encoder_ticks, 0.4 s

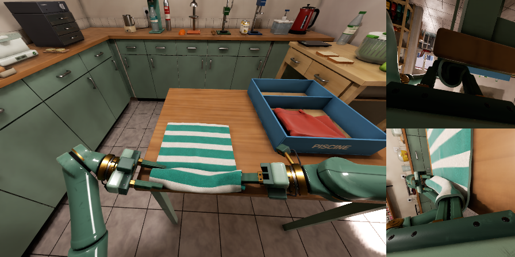R joints 129 68 -142 141 153 -6 173, 390 -106 35, 16 88 -45, 16 -47 -87, 3. L joints 18 -1 14 131 144 -151 -170, 389 111 23, 1 -94 -35, 100 2 -2, 45. Torso joints 164. Base. Head 3 46. Camera 231 4 396, 70 4 -72, 5 -100 0
3513,2823,429,3647,3787,1979,4011,3,2252,2038,2212,3537,3691,334,118,45,164,0,0,2048,2082,2568

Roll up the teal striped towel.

3515,2822,427,3647,3787,1980,4012,3,2240,2041,2214,3550,3694,338,119,36,164,0,0,2048,2083,2568
